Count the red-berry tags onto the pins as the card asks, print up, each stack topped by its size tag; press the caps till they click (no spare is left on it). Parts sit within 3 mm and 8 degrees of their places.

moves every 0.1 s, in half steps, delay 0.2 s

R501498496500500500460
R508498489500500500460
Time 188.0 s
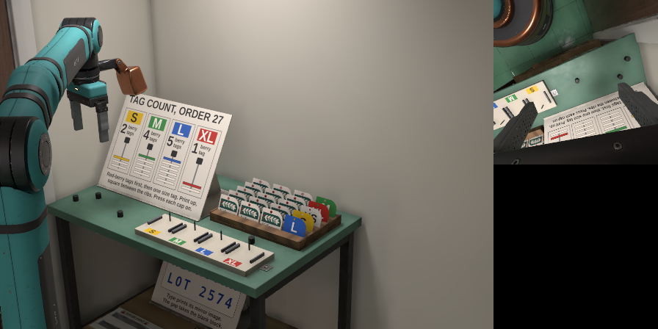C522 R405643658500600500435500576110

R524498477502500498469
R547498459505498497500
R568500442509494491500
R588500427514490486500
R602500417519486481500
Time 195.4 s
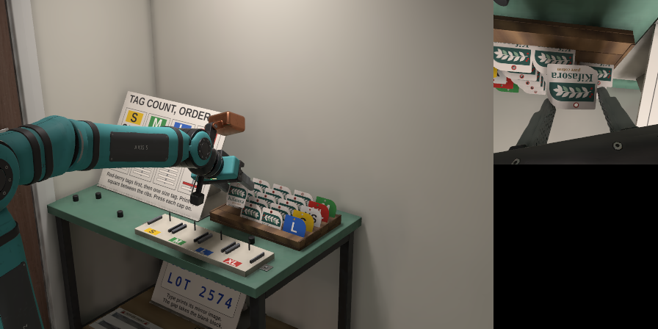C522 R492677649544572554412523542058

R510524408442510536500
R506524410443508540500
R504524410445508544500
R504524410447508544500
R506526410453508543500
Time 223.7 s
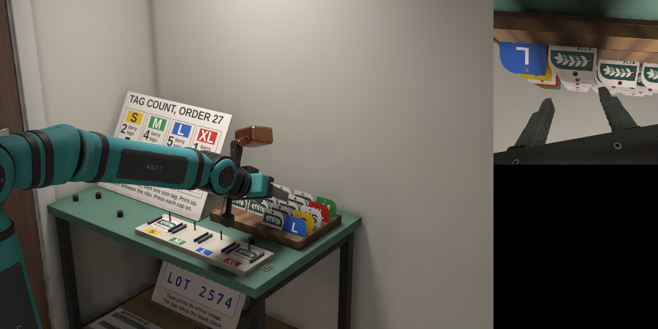C522 R512678641557554562419527552060

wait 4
R498498500
hold
hold
hold
R497516495500500498500
R495534493
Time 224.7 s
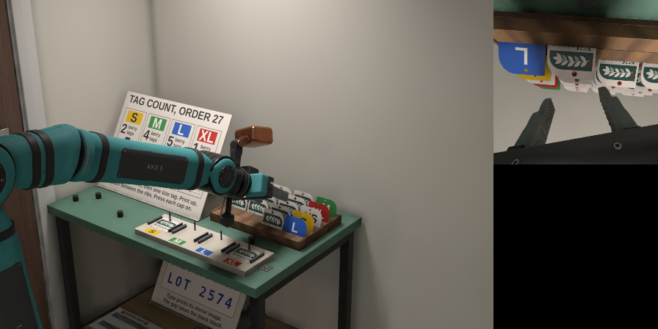C522 R512678641557554562419527552060

R495544491500502498500
R497542491
R497532491
R500522490
R499510492
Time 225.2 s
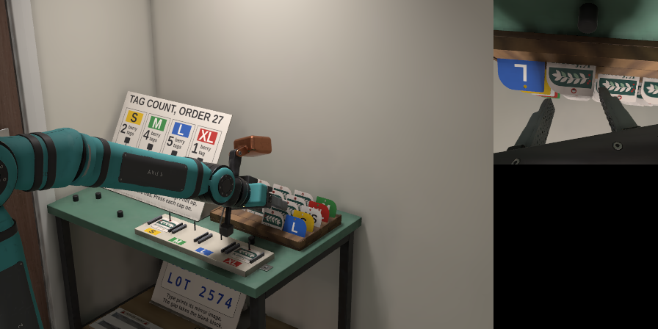C522 R511685640558553561420528552060

R499506494500500500497
hold
R499504496500500502497
hold
R498504498499500504497
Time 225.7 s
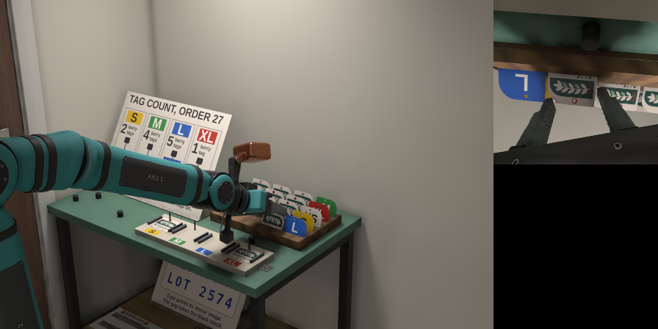C522 R511687639559552562420529552057

hold
hold
R498504498498502502497
hold
hold
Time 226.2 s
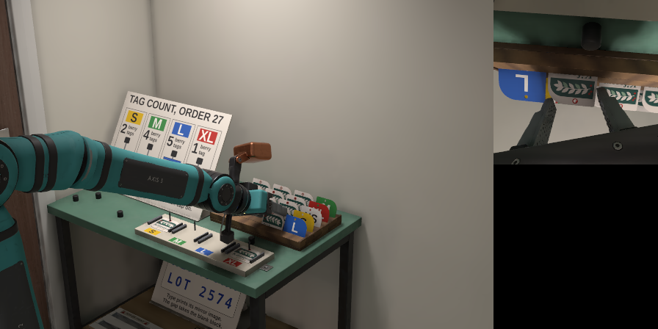C522 R511687639558552562419528552056

R496504497500500502500
hold
hold
hold
hold
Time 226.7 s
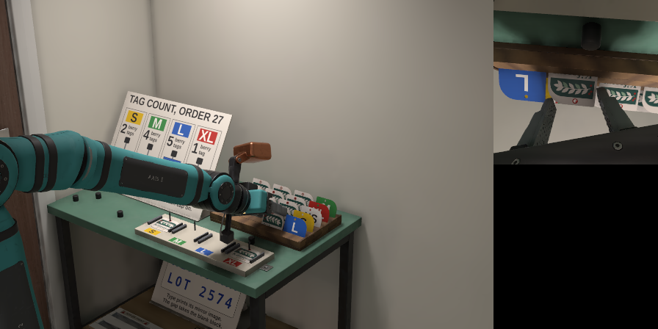C522 R511687639559552562420529552056

R498498498
R500490500
R503478505
R507464509
R508452511500500502497
R506446513500500502497
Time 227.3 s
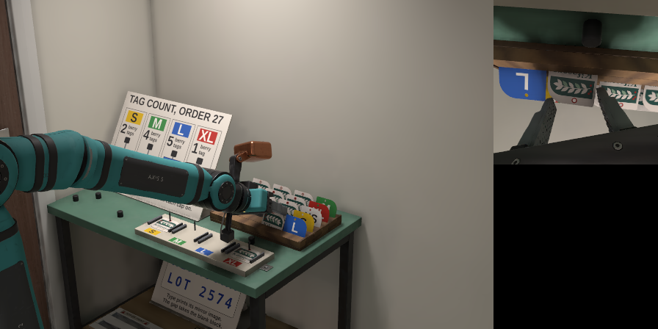C522 R512685639558553561419528552053

R489448517500500502500
R484464514498500502500
R485480508
hold
hold
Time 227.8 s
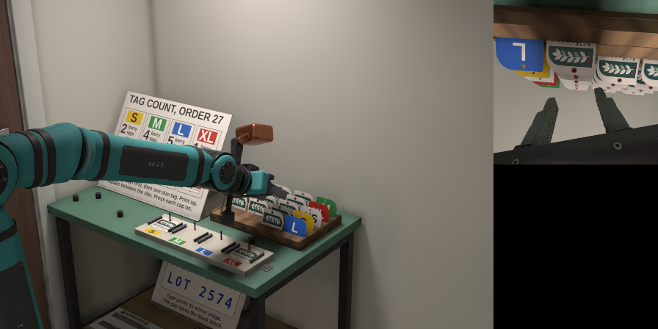C522 R511676642558555561419528552050

hold
R502496488500500500510
R503496480
R503502482502500498500
R499510492
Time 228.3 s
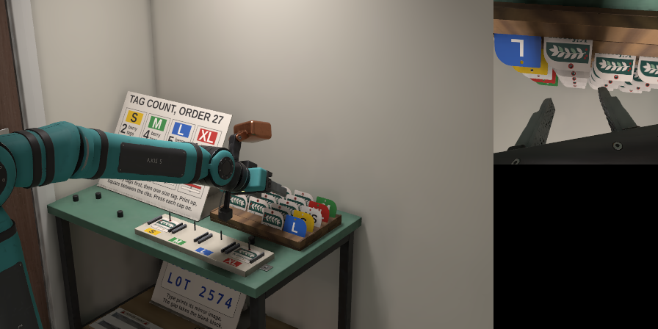C522 R511676641558555561419528552060

R500512500
R500510502
hold
R498502500
hold
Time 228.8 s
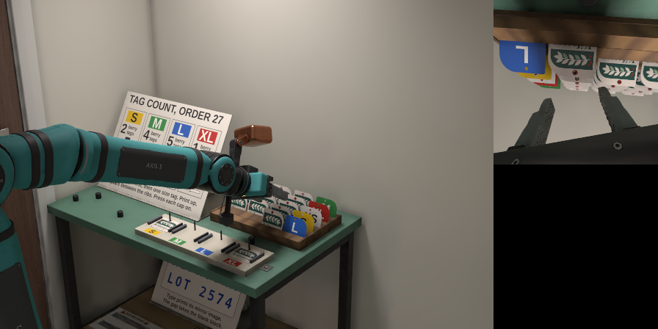C522 R511678641558554561419528552060

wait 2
R497516495
R497534493
R495544493
R497542495
R494528497
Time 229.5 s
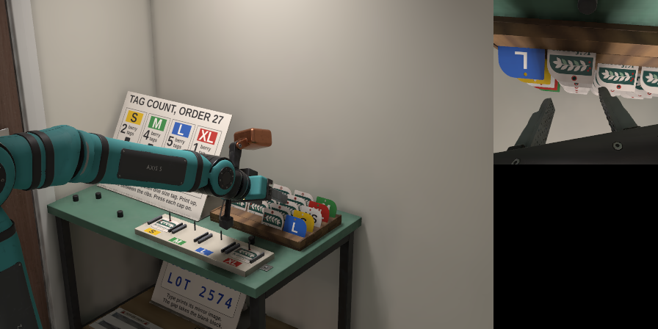C522 R511682640558554561419528552060

R494514499
R492502501
R491500503
R496502499
R499504496
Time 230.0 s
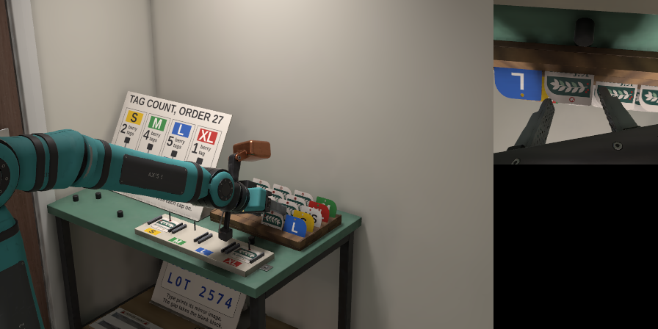C522 R510686640558554561419528552061

R501506494
R501506494
R499506496502500502500
R498506498502500502497
hold
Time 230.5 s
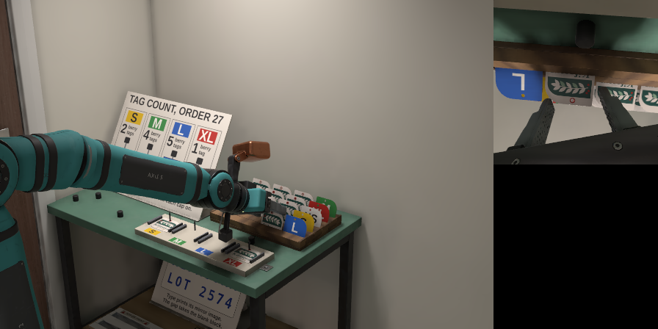C522 R511687640558553561419528552061

R496504499500500502497
hold
R494504499500500502497
hold
hold
R494504499499500504497
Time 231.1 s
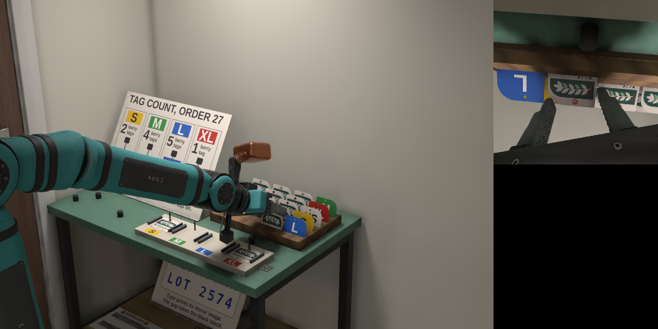C522 R511687639558552562419528552056

hold
hold
hold
hold
R496500499
R498500500
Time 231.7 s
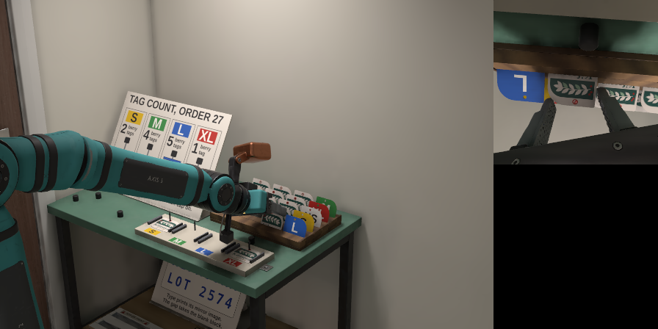C522 R511687639558553562419528552056

R496498499
R494498501
R493498503
R493498503500500500506
R493500503
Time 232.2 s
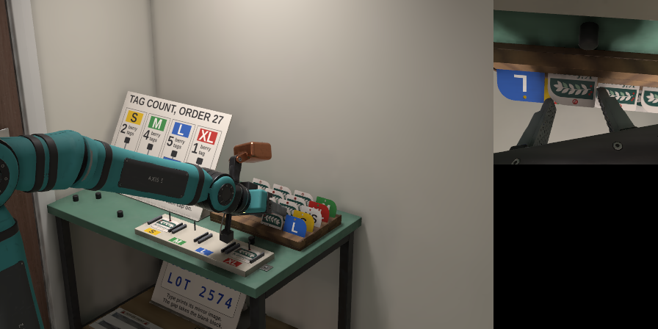C522 R511687639558553562419528552056

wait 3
R498500498
hold
R498502498
hold
hold
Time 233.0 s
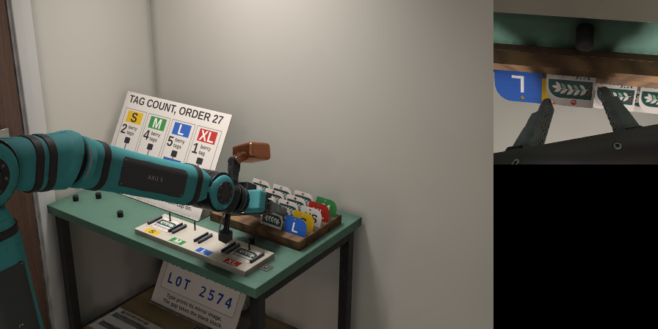C522 R510687640558553562419528552063

R498500498500500502497
hold
R496500499500500502497
R496500499500500500497
hold
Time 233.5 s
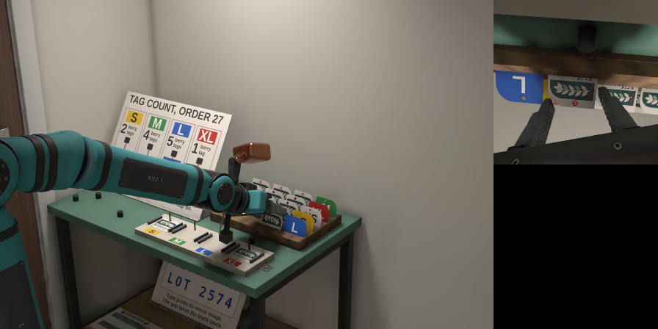C522 R511687639558553562419528552060

R496500499500500500497
hold
hold
R498500500500500502497
hold
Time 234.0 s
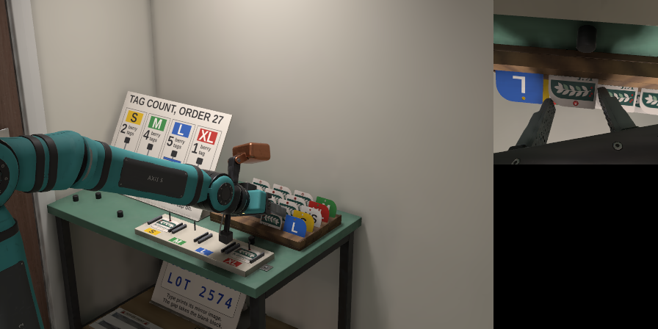C522 R510687639558553562419528552058

hold
hold
hold
R498494502
R499486504
R503472507
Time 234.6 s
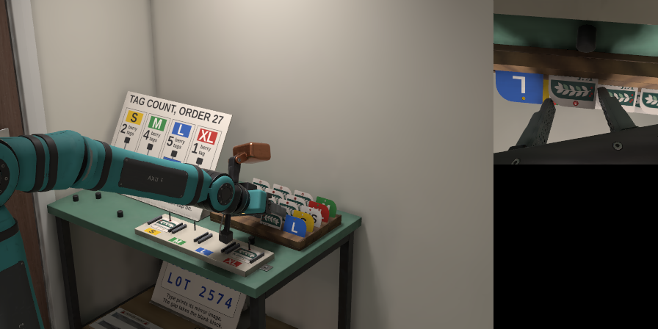C522 R511687639558554562419528551058

R505460509
R508452511
R506448513
R489448517500500502500
R462454521497500508500
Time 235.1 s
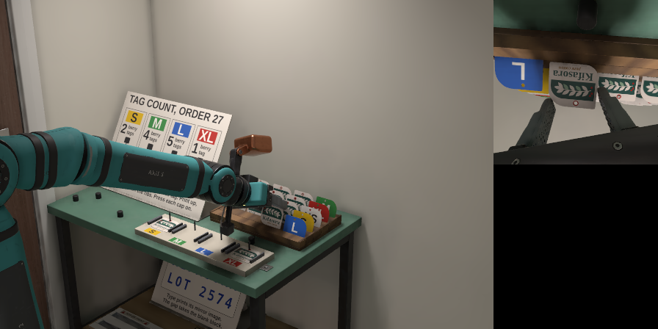C522 R512681641557554562419528551058

R428472521491498517500
R400490521482496528500
R378510518472494540500
R366518516462494547500
R363526511454494550500
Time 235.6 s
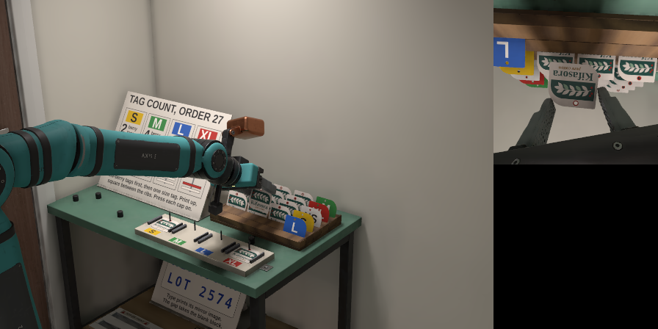C522 R500675646551563558416522549058

R363528509448496549500
R366532506443498544500
R366534502440498537500
R370534500443498530500
R380532502452500521500
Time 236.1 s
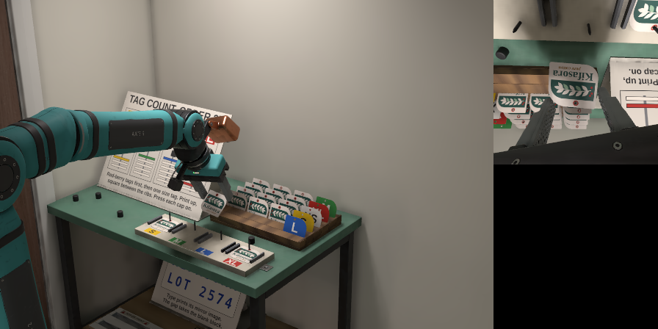C522 R473681648524592532410509542058

R398530503468500513500
R418526504481500507500
R445522502
R465516501495500503500
R484510500
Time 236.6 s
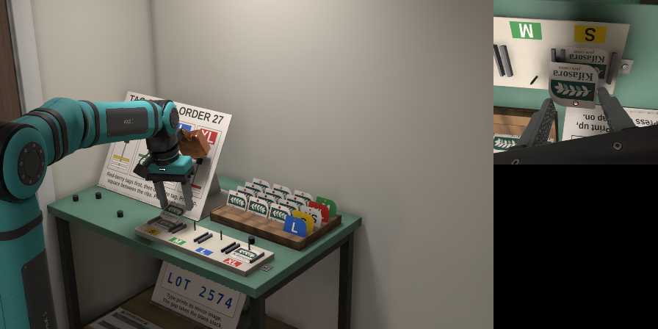C522 R451688649514599506409510539058

hold
hold
hold
hold
hold
hold
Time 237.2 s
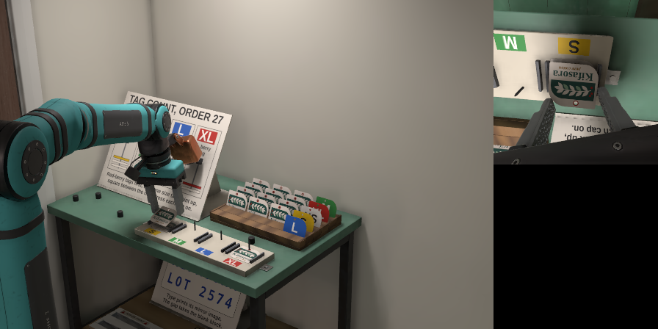C522 R448690649512599505408509539058

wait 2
R503502496500498502500
R505506497500496502500
R505510497
R502512498
hold
R500504498500500500510
hold
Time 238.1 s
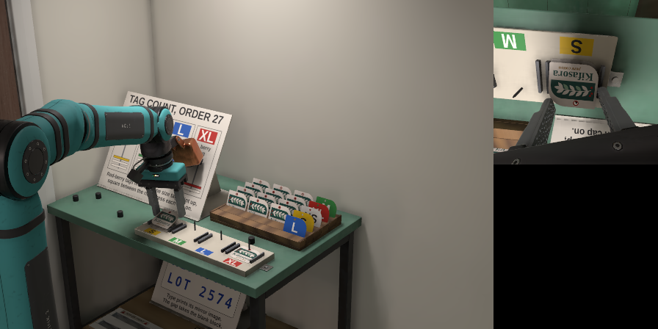C522 R449692649511599505408509538058

R498500498
hold
hold
hold
R513484494502500500500
R528470490504502499500
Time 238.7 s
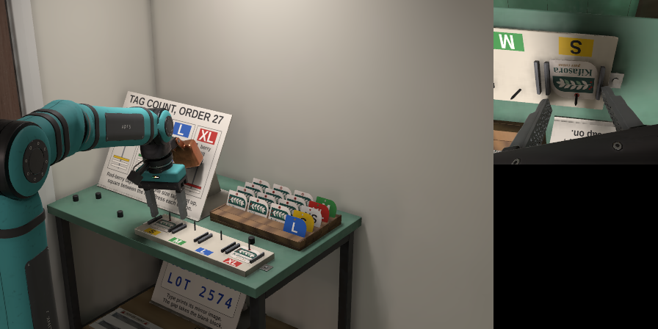C522 R449693649511599505408509538068

R557458484512506498500
R584458481521510495500
R609462478532514491500
R623466476542518488500
R627470477549524485500
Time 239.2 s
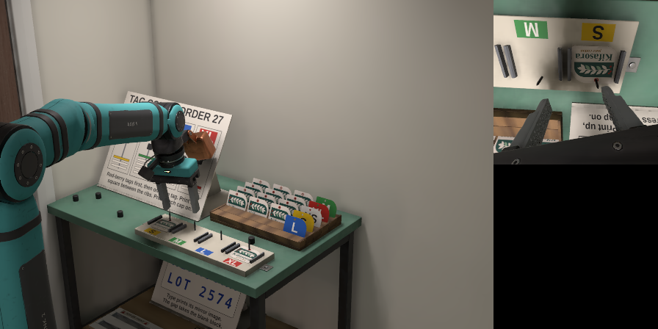C522 R461686647514598514410506543068

R627474477553526484500
R625476479555526484500
R625478479557526483500
R625480479557526484500
R627480477557528484500
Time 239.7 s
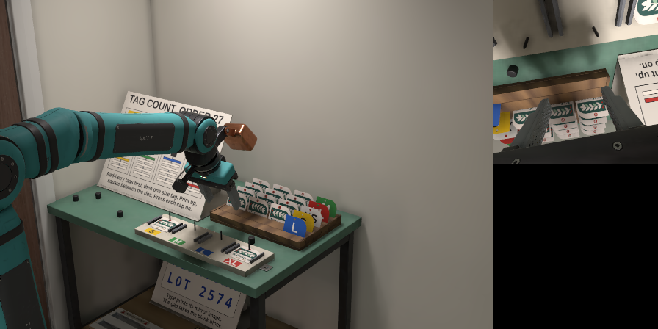C522 R487681643527585545419495558068

R627482475553526484500
R626484473547524485500
R624488472539520486500
R620494472532518489500
R607498474521514493500
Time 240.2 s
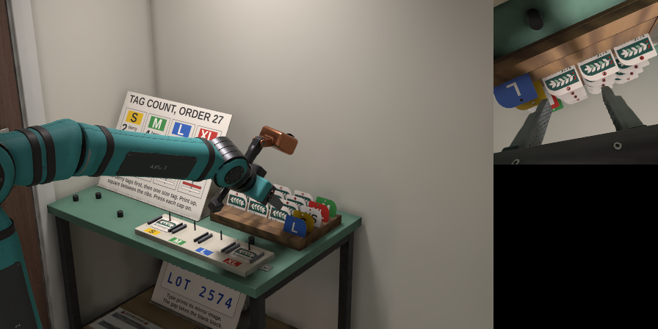C522 R513678639543562566428480566068

R586500479513508496500
R561502485
R538504492
R519504495
R509502497
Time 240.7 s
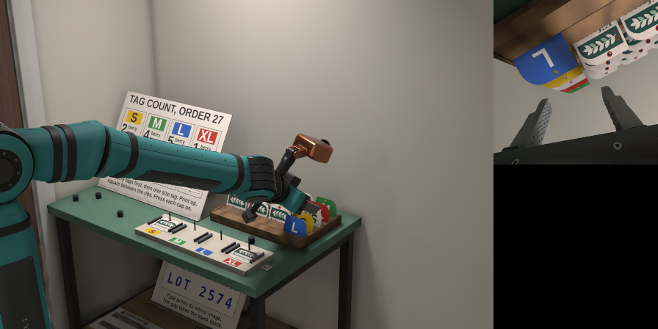C522 R530678635548554569431475568068

hold
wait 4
R496498499
R496498501
hold
hold
